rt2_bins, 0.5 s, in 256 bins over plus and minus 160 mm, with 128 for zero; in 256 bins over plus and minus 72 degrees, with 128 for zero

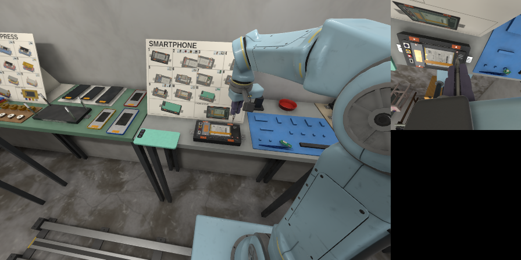R 447 115 101, 1 0 -100, 40 -92 0, 7. Base. Head 8 46. Camera 20 196 427, 69 10 -72, 14 -99 0

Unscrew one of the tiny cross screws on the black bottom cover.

0 131 127 128 128 128 33 255 128 128 128 128 128
